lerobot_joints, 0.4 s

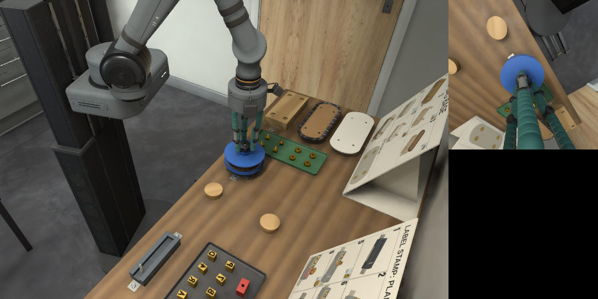R joints 44 -59 27 127 -8 30 108, 456 -33 99, 0 0 -100, -98 19 0, 34. Torso joints 810. Base. Camera 598 -765 746, -20 72 -67, 96 26 -1
{"j1.pos": 43.9, "j2.pos": -58.8, "j3.pos": 26.7, "j4.pos": 127.5, "j5.pos": -7.5, "j6.pos": 30.1, "j7.pos": 108.0, "grip.pos": 27, "t1.pos": 810.5, "forward.pos": 0.0, "left.pos": 0.0, "turn_left.pos": 0.0}

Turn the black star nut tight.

{"j1.pos": 40.5, "j2.pos": -54.9, "j3.pos": 25.8, "j4.pos": 129.5, "j5.pos": -8.2, "j6.pos": 28.7, "j7.pos": 150.5, "grip.pos": 36, "t1.pos": 810.5, "forward.pos": 0.0, "left.pos": -0.2, "turn_left.pos": 0.0}
